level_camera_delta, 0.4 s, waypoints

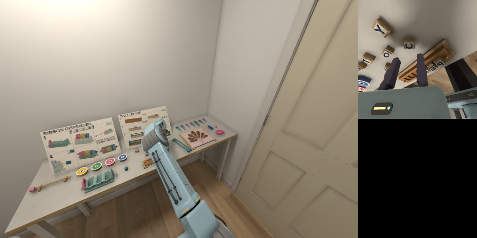R -139 670 725, 0 100 -1, 99 0 -12, 37. Camera 730, 0 50 86, 100 0 0

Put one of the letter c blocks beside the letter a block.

R500502508500526500500
